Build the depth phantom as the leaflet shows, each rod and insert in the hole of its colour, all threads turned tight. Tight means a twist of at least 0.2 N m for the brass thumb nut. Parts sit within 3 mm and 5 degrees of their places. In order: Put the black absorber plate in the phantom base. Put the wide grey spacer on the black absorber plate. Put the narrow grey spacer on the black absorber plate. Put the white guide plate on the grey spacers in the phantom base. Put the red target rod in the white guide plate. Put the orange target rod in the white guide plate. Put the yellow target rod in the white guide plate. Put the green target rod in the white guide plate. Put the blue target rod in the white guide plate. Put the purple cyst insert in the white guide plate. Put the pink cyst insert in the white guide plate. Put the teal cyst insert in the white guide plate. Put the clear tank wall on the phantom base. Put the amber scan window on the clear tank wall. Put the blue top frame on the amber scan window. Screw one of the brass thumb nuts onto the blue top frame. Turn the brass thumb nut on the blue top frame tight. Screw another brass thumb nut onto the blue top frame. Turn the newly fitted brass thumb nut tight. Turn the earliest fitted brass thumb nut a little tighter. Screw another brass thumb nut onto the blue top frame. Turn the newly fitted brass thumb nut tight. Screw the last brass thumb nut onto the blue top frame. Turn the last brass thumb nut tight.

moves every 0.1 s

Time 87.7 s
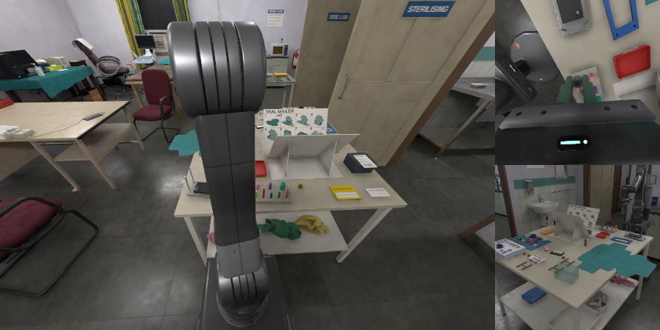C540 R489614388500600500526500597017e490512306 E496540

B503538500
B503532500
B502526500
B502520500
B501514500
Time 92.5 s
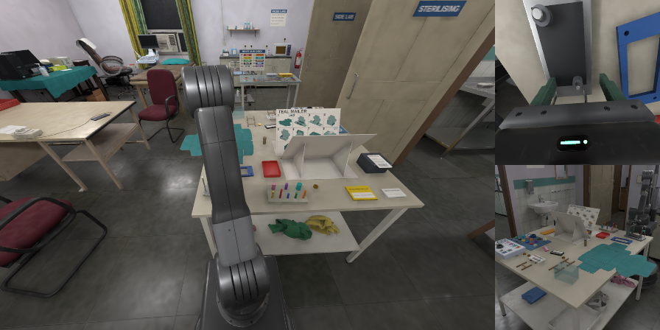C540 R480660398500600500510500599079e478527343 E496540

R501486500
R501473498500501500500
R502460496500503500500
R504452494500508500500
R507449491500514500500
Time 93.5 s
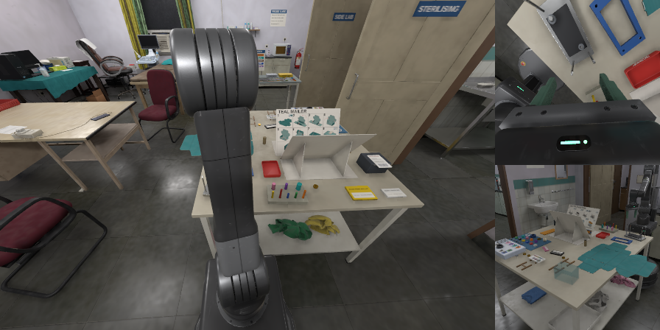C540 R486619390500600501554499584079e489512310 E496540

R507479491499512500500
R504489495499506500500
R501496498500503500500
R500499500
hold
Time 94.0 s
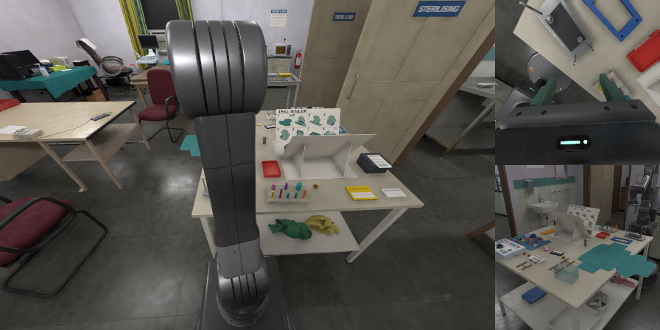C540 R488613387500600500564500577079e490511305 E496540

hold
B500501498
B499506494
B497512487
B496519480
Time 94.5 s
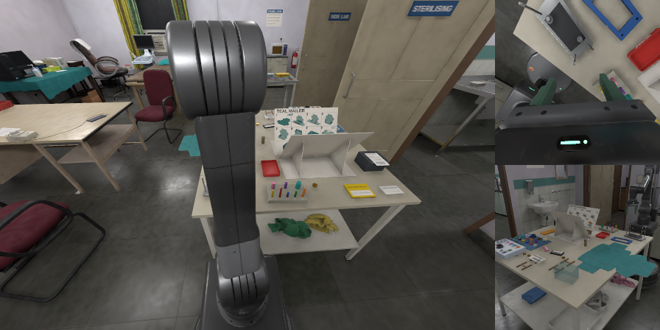C540 R488614387500600500564500577079e490511306 E496540

B495525473
B493531466
B492537460
B492542454
B491547448
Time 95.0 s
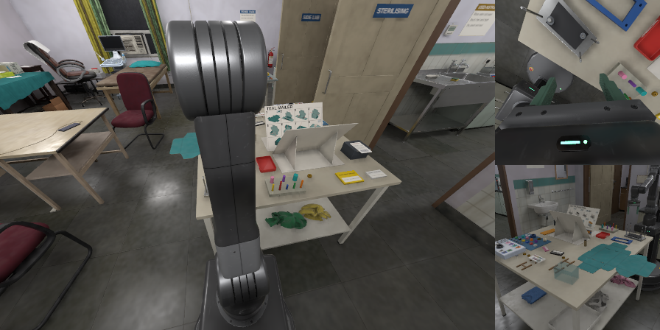C540 R488613387500600500564500577079e492511306 E496540

B490552442
B490557438
B490561434
B489564430
B489567426
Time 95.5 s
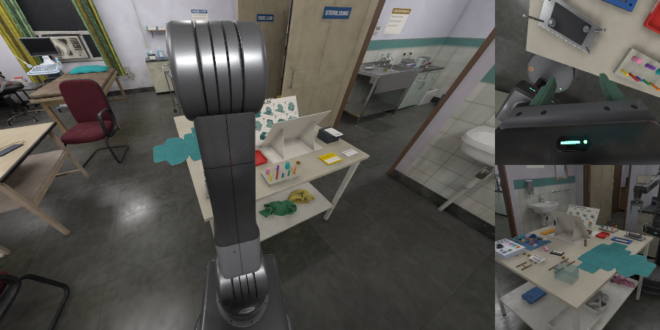C540 R488613387500600500564500577079e492511307 E496540

B488570424
B488571422
B488572421
R500500500 B489573420
B488574420
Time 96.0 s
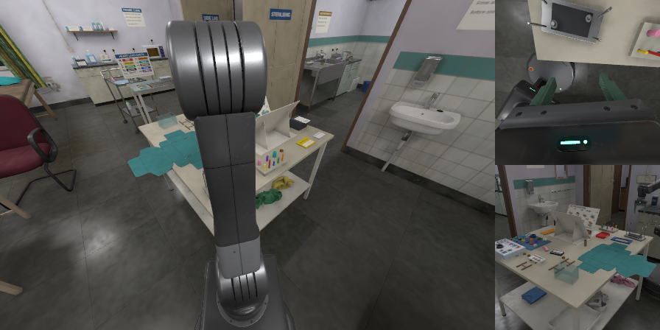C540 R488613387500600500564500577079e493511307 E496540

B488573420
B488572421
B489570423
B489568426
B489565429
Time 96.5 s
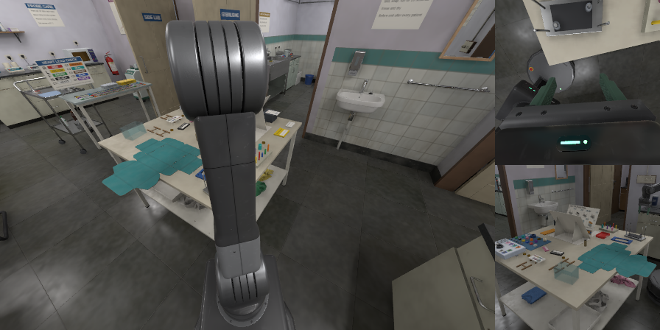C540 R488613387500600500564500577079e493511307 E496540

B489562432
B489558436
B490554441
B491549446
B492544452
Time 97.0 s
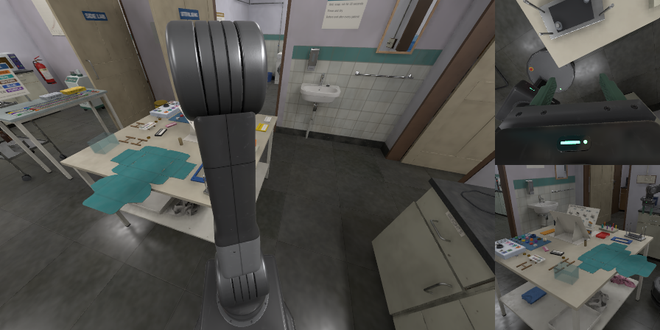C540 R488613387500600500564500577079e492511306 E496540

B492539458
B493533464
B495527470
B496520477
B497514484
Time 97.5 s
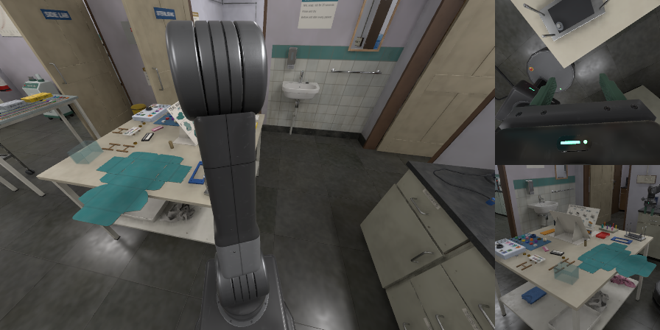C540 R488613387500600500564500577079e491511306 E496540

B498508491
hold
B500503500
B500507500
B501512499
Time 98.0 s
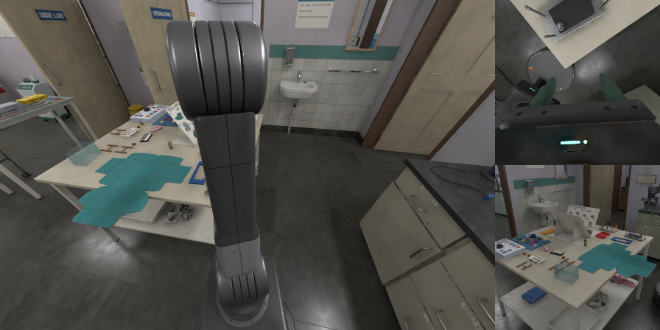C540 R488613387500600500564500577079e490511305 E496540

B502516498
B502520498
B502524497
B502528497
B503532496
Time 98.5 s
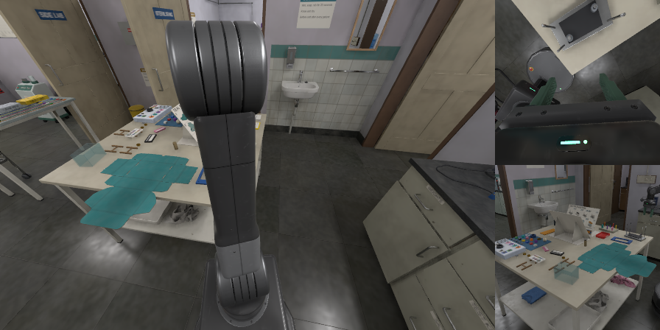C540 R488613387500600500564500577079e492511305 E496540

B503536496
B503539496
B503543495
B504546495
B505549494
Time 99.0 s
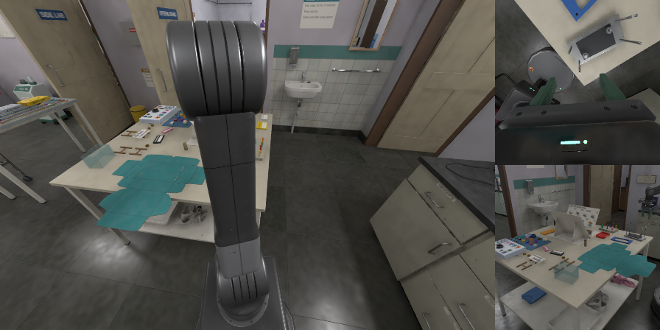C540 R488613387500600500564500577079e493511306 E496540

B505553494
B505556494
B505558494
B505561493
B505564493
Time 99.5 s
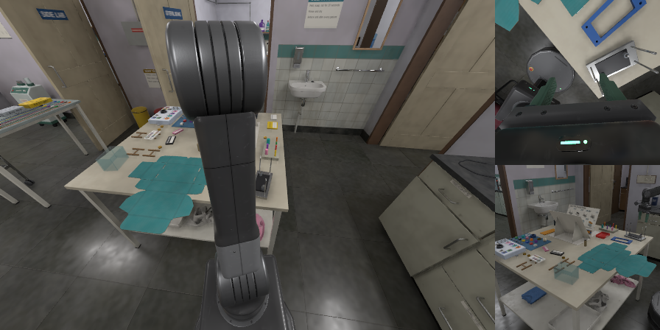C540 R488613387500600500564500577079e490511305 E496540

B506566493
B506568492
B506570492
B506571492
B507573492
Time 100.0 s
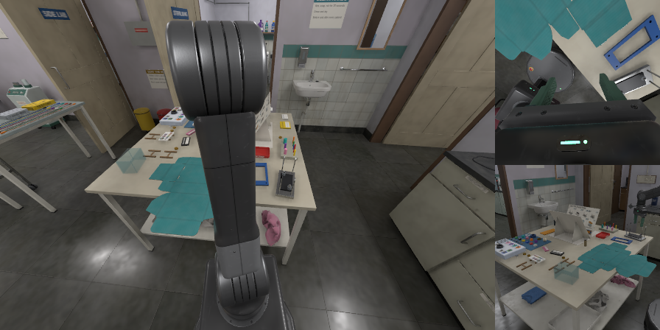C540 R488613387500600500564500577079e494511305 E496540

B507574491
B507575491
B506576492
B506577492
B507577491
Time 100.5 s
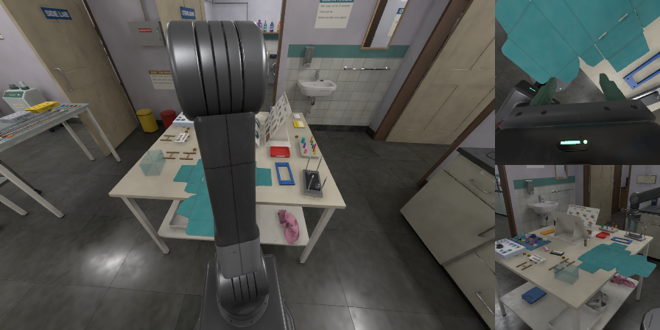C540 R488613387500600500564500577079e494511306 E496540

B507577491
B507576492
B507576492
B507576491
B507575491
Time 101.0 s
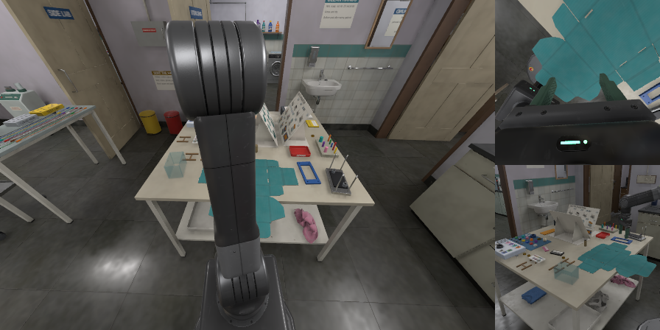C540 R488613387500600500564500577079e494511305 E496540

B506574492
B506573492
B506572492
B507570492
B506568493
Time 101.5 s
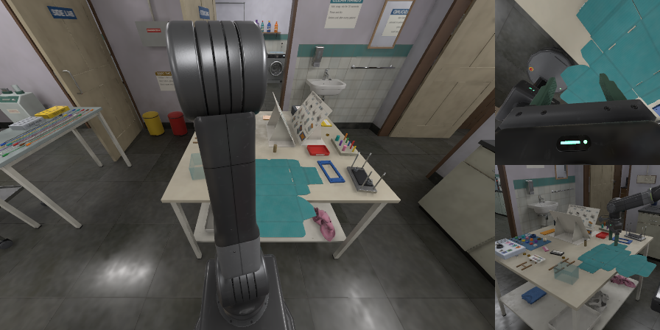C540 R488613387500600500564500577079e494511305 E496540

B506565493
B505563493
B505561493
B505559493
B505555494
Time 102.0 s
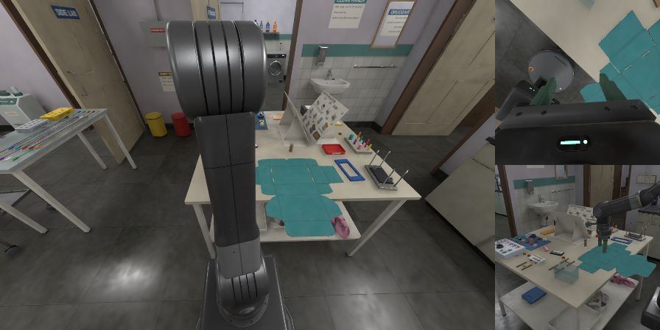C540 R488613387500600500564500577079e493511305 E496540

B505552494
B504549494
B504546495
B504543496
B504539496
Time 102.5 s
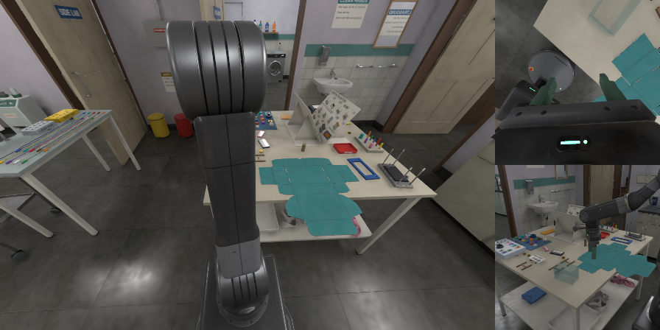C540 R488613387500600500564500577079e492511305 E496540

B503535496
B502531496
B502528497
B502524497
B502520498
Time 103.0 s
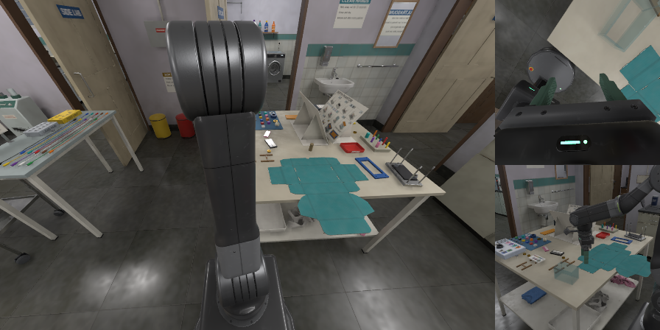C540 R488613387500600500564500577079e492511305 E496540

B501515498
B501511499
B501507499
B500504499
B500503497
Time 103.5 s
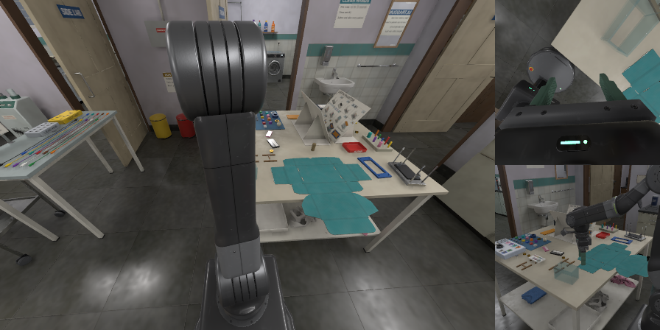C540 R488614387500600500564500577079e490511305 E496540

B500507492
B500512484
B500518477
B501524471
B502529464
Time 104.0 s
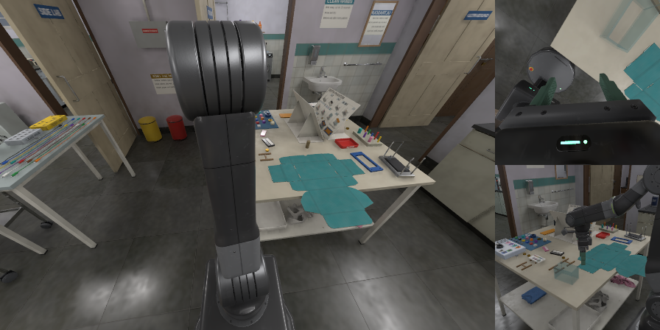C540 R488613387500600500564500577079e490511306 E496540

B502534457
B502538452
B502543446
B503547441
B503551436
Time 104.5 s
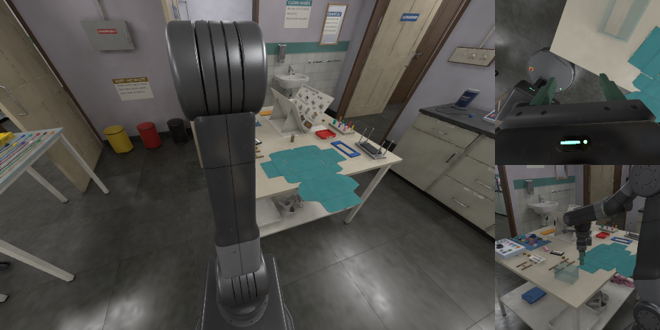C540 R488613387500600500564500577079e492511306 E496540

B504555431
B504558427
B505560424
B505563421
B506565418
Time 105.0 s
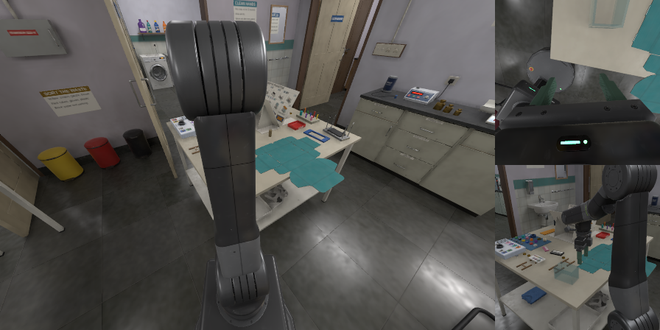C540 R488613387500600500564500577079e492511306 E496540

B506566416
B506567415
B506568414
B506569414
B506568414
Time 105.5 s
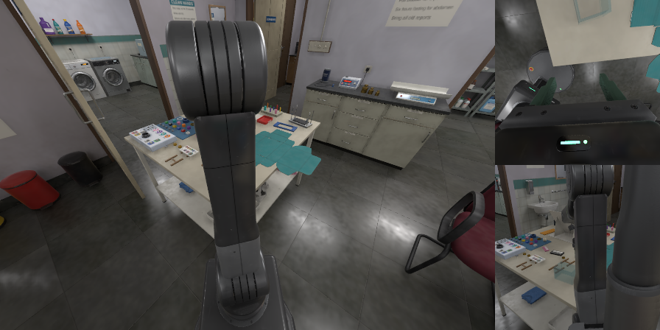C540 R488613387500600500564500577079e493511306 E496540

B506567415
B506566416
B505565418
B505563421
B505560425
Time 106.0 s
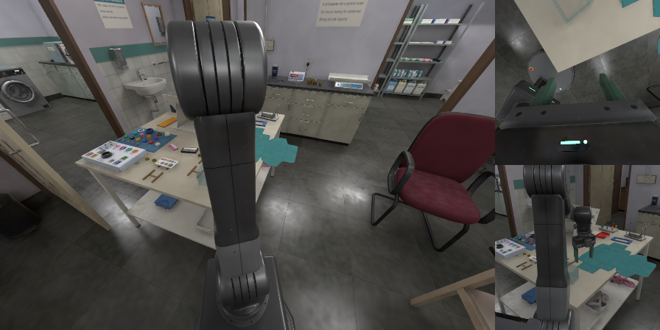C540 R488613387500600500564500577079e493511306 E496540

B504557428
B504554432
B503550436
B503546441
B503542447
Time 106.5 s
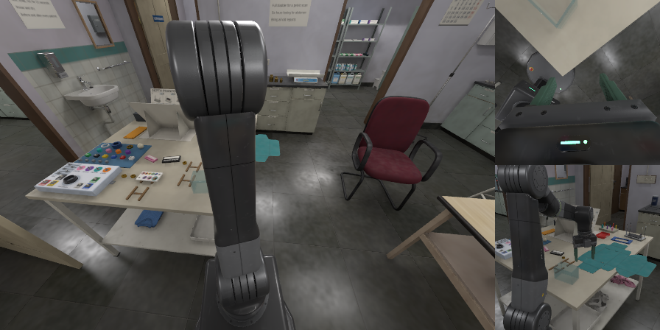C540 R488613387500600500564500577079e492511306 E496540

B502538453
B501533459
B501528465
B501523471
B501517478
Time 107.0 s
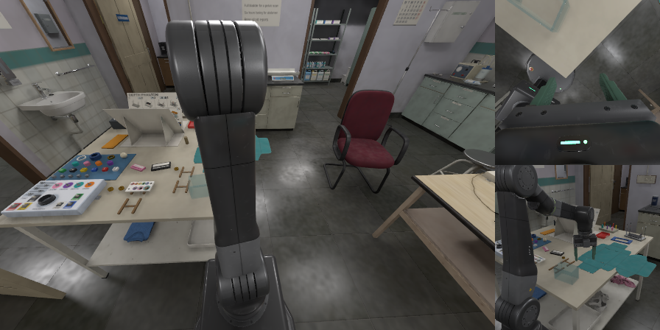C540 R488613387500600500564500577079e491511306 E496540

B500511485
B500506492
hold
hold
hold
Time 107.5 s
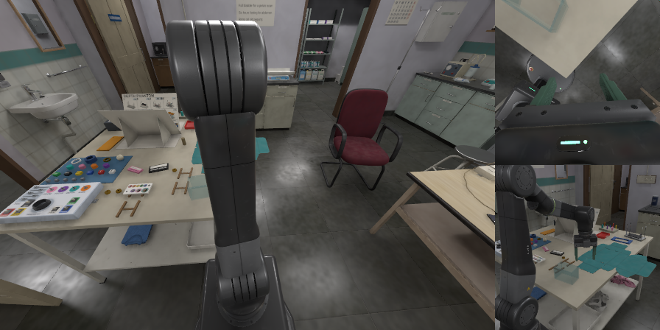C540 R488613387500600500564500577079e490511305 E496540

R491502500500498500500
R478504501500496500500
R463507502500494500500
R451510503500493500500
R445512503500491500500
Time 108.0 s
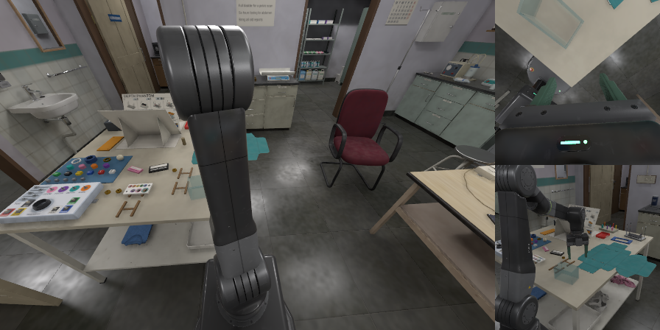C540 R471617389501600500556500583079e486512309 E496540

R444512503500491501500
R444511503500491501500
R444511504500491501500
R443511504500490501500
R444512503500491501500
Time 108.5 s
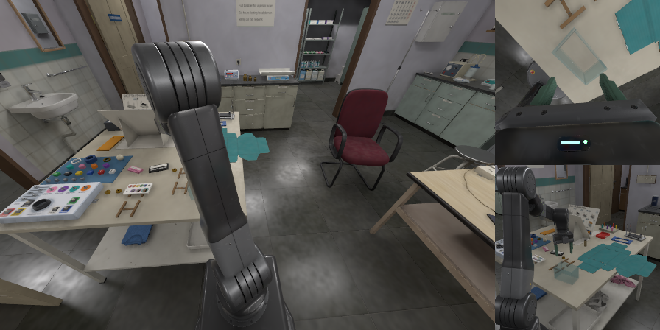C540 R441623391500600500541500591079e474517317 E496540

R444512503500491500500
R444511503500491500500
R444511504500491501500
R445511504501491501500
R445512503501490501500
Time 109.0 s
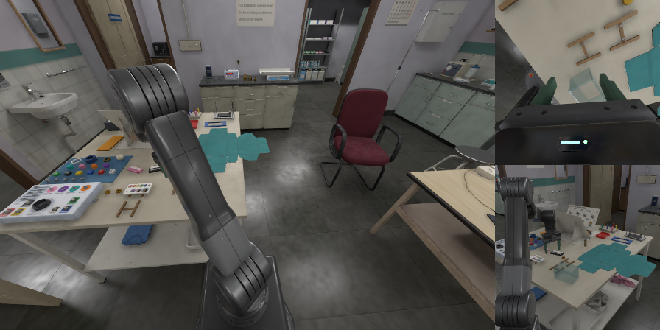C540 R411630393501600500525500597079e457525325 E496540

R445511503500490501500
R445511504500491501500
R445511504500491501500
R445511503500491501500
R445511503500491501500
